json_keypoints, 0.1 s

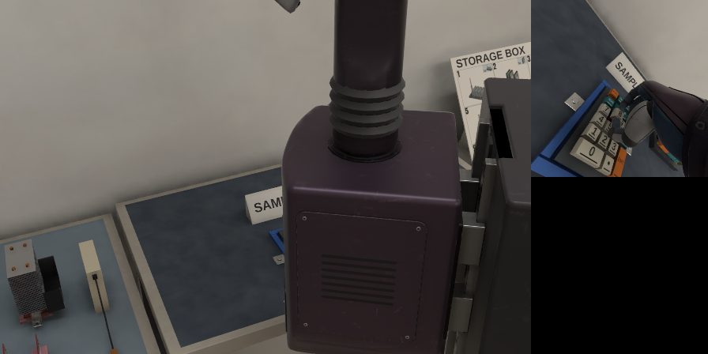R 172 -428 37, -8 -10 -99, 57 -82 3, 6, tips 15 25 90, 15 51 92, 5 37 57, -8 35 51, -18 34 46. Base. Camera 16 530 758, 20 -83 -52, -98 -21 -4
{"arm": {"points": [181.6, -416.5, 155.9, 164.7, -417.2, 36.4, 179.6, -438.8, 37.3], "thumb": [14.7, 25.0, 90.4], "index": [14.9, 51.1, 91.9], "middle": [5.1, 36.7, 56.6], "ring": [-8.0, 34.8, 50.7], "little": [-18.0, 33.8, 45.6]}, "base": [0.0, 0.0, 0.000]}

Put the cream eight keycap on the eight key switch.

{"arm": {"points": [181.1, -416.5, 154.1, 165.9, -419.6, 34.7, 177.2, -436.1, 35.4], "thumb": [15.3, 27.5, 88.8], "index": [15.7, 47.6, 90.0], "middle": [5.1, 36.7, 57.0], "ring": [-8.1, 34.9, 50.6], "little": [-17.8, 33.8, 46.1]}}
